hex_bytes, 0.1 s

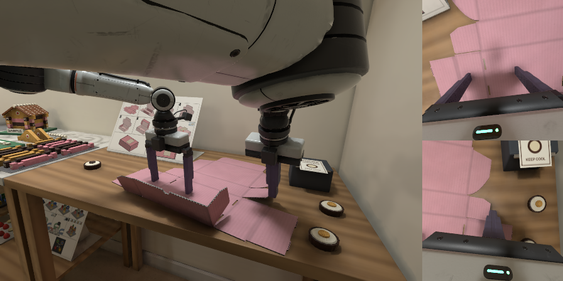R 180 263 511, 18 95 27, 85 -1 -53, 0. L -113 285 586, 6 99 9, 85 0 -52, 128. Base. Camera 301, 1 24 97, 100 -4 0

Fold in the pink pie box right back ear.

8277BA7A6800800800FFF800800800800800800000800800800
